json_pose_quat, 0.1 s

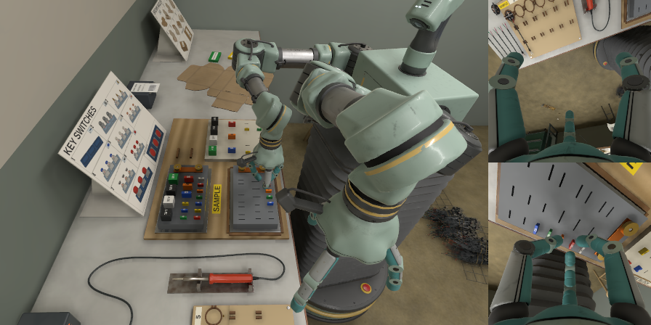R 403 30 89, 1 0 -100, -21 -98 0, 25, tips 0 -21 146, 17 11 146, -17 11 146. L 430 439 353, 0 0 -100, 0 -100 0, 142, tips 0 82 147, 71 -41 147, -71 -41 147. Base. Camera 617 605 754, -17 -69 -70, -98 21 4
{"right": {"position": [0.403, 0.030, 0.089], "rotation": [0.001, -0.995, 0.104, -0.003], "gripper": 0.025, "thumb": [0.000, -0.021, 0.146], "index": [0.017, 0.011, 0.146], "middle": [-0.017, 0.011, 0.146]}, "left": {"position": [0.430, 0.439, 0.353], "rotation": [0.001, 1.000, 0.000, -0.001], "gripper": 0.142, "thumb": [0.000, 0.082, 0.147], "index": [0.071, -0.041, 0.147], "middle": [-0.071, -0.041, 0.147]}, "base": [0.000, 0.000, 0.000]}

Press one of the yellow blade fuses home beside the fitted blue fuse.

{"right": {"position": [0.407, -0.050, 0.089], "rotation": [0.000, -0.993, 0.117, -0.001], "gripper": 0.027, "index": [0.018, 0.011, 0.146], "middle": [-0.019, 0.011, 0.146]}, "left": {"rotation": [0.000, 1.000, 0.000, -0.001]}}
